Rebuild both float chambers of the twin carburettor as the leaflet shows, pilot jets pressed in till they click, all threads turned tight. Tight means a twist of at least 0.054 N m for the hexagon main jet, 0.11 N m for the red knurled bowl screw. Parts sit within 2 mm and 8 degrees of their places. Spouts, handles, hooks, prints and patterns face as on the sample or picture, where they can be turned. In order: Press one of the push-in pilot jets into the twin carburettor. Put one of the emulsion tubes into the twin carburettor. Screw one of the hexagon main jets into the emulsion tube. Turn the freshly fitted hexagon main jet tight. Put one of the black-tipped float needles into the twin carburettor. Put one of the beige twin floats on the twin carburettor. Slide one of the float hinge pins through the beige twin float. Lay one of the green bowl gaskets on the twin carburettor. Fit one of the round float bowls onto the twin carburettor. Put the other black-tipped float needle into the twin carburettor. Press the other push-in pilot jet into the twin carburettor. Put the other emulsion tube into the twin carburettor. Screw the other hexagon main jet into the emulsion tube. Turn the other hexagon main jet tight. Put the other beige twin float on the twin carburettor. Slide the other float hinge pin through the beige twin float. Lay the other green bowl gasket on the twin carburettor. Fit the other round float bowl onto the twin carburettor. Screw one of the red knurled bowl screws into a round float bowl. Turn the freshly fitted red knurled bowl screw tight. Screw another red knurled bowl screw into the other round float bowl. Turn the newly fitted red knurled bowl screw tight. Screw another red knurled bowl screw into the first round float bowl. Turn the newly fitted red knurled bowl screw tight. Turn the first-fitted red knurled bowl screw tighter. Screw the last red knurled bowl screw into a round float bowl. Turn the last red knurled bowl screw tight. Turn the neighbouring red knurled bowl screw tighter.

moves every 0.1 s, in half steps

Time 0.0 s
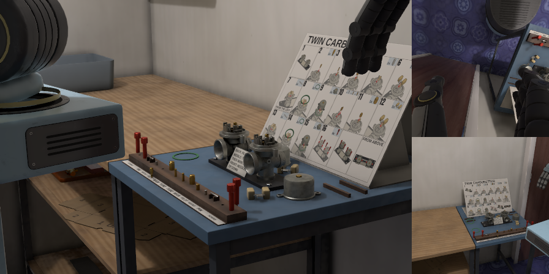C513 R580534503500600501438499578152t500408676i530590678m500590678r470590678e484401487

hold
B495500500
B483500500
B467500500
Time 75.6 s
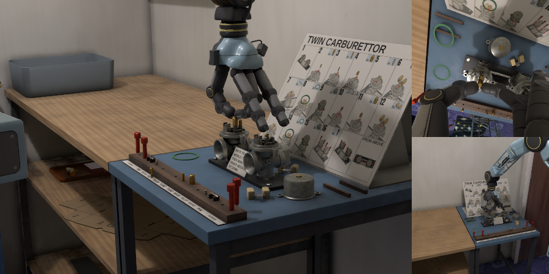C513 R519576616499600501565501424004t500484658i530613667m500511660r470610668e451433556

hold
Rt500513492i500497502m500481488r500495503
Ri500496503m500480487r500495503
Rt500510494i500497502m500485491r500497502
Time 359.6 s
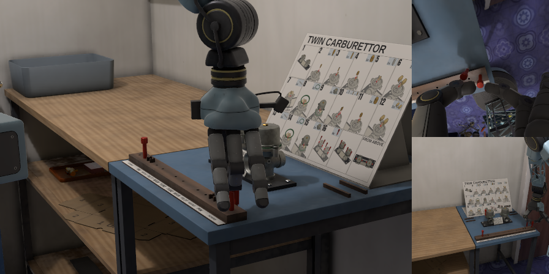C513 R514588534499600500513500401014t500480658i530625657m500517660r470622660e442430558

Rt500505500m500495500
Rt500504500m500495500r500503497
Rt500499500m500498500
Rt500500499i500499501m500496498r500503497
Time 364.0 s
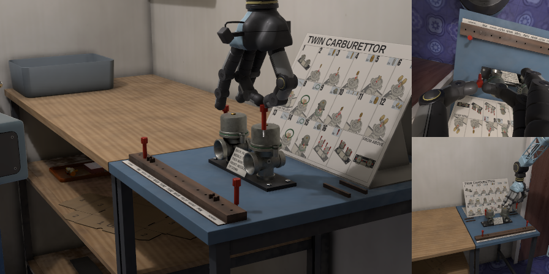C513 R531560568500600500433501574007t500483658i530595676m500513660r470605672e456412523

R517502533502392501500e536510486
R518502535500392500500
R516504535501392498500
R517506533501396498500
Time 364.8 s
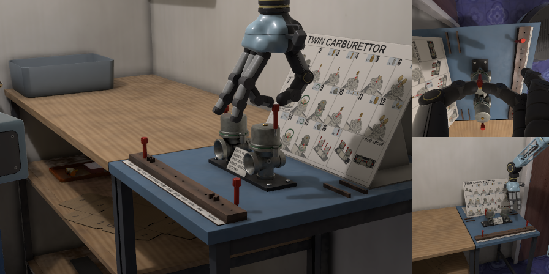C513 R537562579500600501408500461007t500483658i530595676m500513660r470605672e471418518

hold
hold
hold
hold
R501508503499500502500
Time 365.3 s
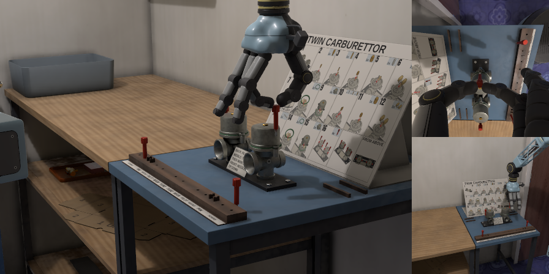C513 R537562579500600502409501459007t500483658i530595676m500513660r470605672e471418518

R501514504
R501522504
R500522500
R501520498
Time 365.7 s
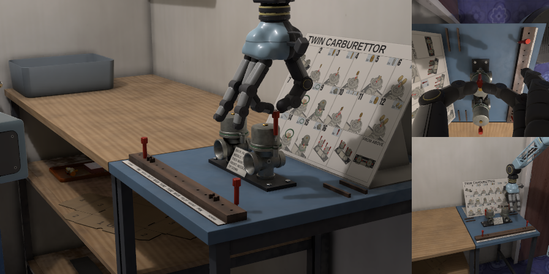C513 R537566580499600501409500459007t500483658i530595676m500513660r470605672e473421519

R502514501
R500508500
hold
hold
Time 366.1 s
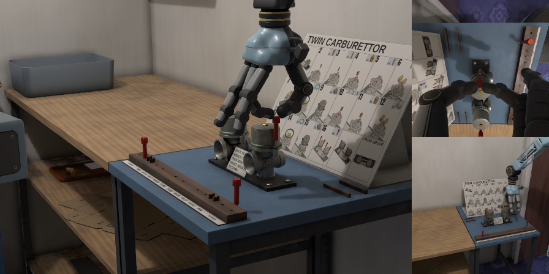C513 R537568580499600501409500459007t500483658i530595676m500513660r470605672e474421519

hold
R499500497
R497502497
hold
R498504499
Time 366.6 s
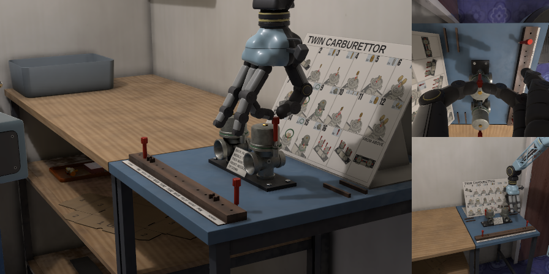C513 R537568579499600501409500459007t500483658i530595676m500513660r470605672e474421519

R500506500
R500506500
hold
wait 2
R500504500
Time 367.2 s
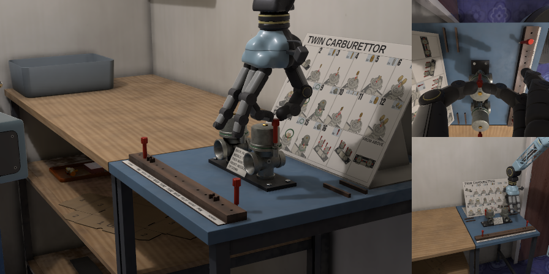C513 R537569579499600501409500459007t500483658i530595676m500513660r470605672e475422520

R500506500
R500506500
hold
Rt500507496r500503498
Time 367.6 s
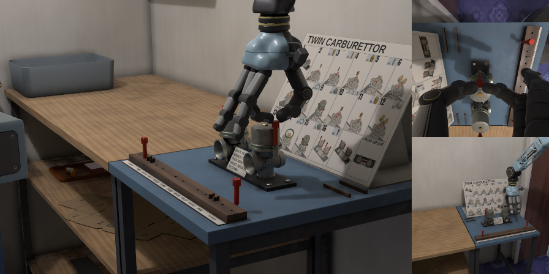C513 R537570579499600501409500459007t500483658i530595676m500513660r470605672e475422520

hold
hold
R500500500500522500500t500509495m500488494
R500500500500548500500m500487493
R500500500500578500500t500510494
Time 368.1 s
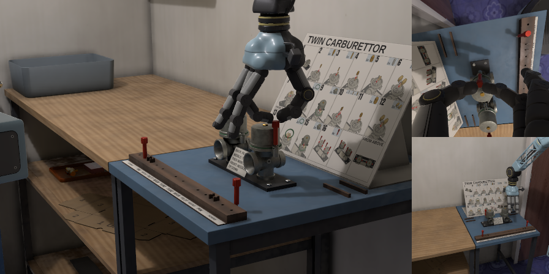C513 R537570579500600501402500479007t500483658i530595676m500513660r470605672e474422521

R500500500500594500500
R501500498500604500500
R499500497500606500500
R499500497500606500500e466502541
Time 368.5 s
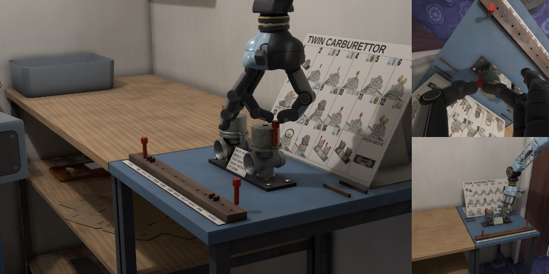C513 R537570579500600501413500548007t500483658i530595676m500513660r470605672e469422528

R499500497500606500500
R497500497499606502500
R497500497499606502500
R497500497499606502500e468508542
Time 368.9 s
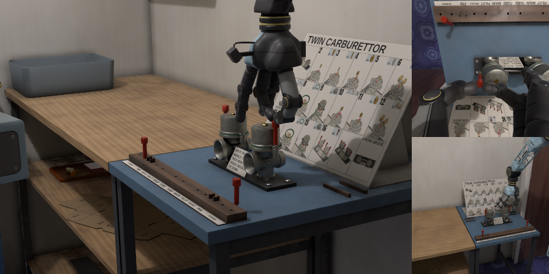C513 R537570579500600501459499591007t500483658i530595676m500513660r470606672e463423535

R497500497498606499500
R496500499498606499500
R494500498500604500500
R494500498500604500500e468514540
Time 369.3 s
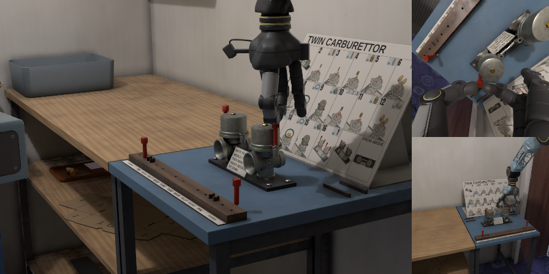C513 R538570579500600500540500592006t500484658i530595676m500514661r470606672e457425543

R494498498499606502500
R496498499499606502500
R496500499500606500500e468520542
R496500501500604500500
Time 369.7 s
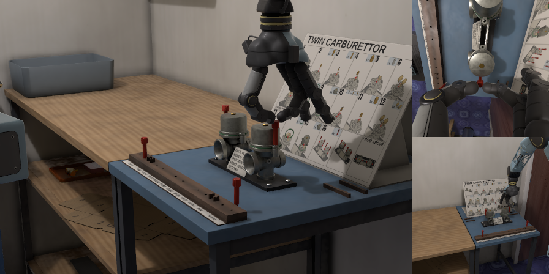C513 R538570579499600500591501541006t500484658i530595676m500514661r470606672e451429551

R496500501500606500500
R496500501499604502500
R496500501500602500500e469528543
R496500501500602500500
